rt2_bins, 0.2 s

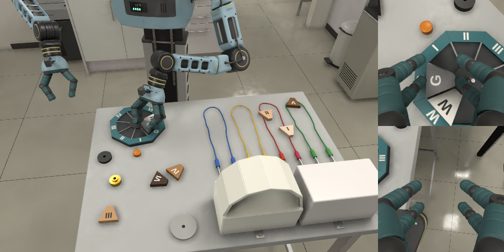R 441 -268 110, 53 21 -83, 36 -93 0, 52, tips 19 -34 131, 19 34 131, -19 34 131, -19 -34 131. L 484 39 50, 56 -23 -79, -38 -92 0, 41, tips 19 29 131, 19 -29 131, -19 -30 131, -19 29 131. Base. Camera 1199 296 786, -69 -10 -71, -13 99 -1

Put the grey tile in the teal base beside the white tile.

0 128 128 128 128 128 128 137 128 128 128 128 128 128 128 128 128 128 128 128 128 128 124 128 128 128 160 128 128 128 128 128 128 128 128 128 128 128 128 128 128 128
